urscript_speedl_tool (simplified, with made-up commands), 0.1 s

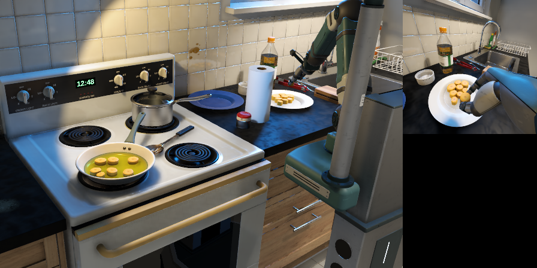R 436 577 1850, -46 82 33, 58 0 82, 10, tips 15 29 124, 15 63 126, 7 44 65. Base. Camera 725, 2 42 91, 100 -4 0

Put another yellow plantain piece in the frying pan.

speedl(in_tool([0.043, -0.146, -0.176, -0.01, 0.05, -0.16]), a=5)
rq_move(255)
set_thumb([0.000, 0.000, 0.000])
set_index([0.000, 0.000, 0.000])
set_middle([0.000, 0.000, 0.000])
set_base([0.000, 0.000, 0.00])
